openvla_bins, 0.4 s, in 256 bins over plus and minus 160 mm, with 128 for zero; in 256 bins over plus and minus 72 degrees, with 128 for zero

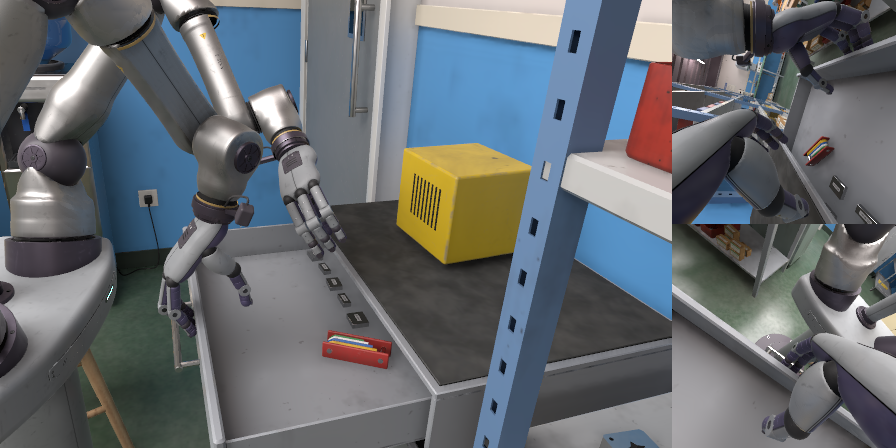R -179 131 781, 31 81 49, -90 42 -14, 73, tips 16 8 137, 27 97 138, 5 97 138, -16 96 134. L -18 20 850, 51 84 21, 4 -27 96, 84, tips 17 -2 137, 27 -102 138, 5 -102 138, -16 -102 134. Camera 525, 4 -91 -41

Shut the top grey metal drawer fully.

193 116 146 135 136 110 138 128 128 128 127 126 128 128 126 128 128 127 128 136 90 188 128 115 116 216 128 128 128 128 128 128 128 128 128 128 127 128
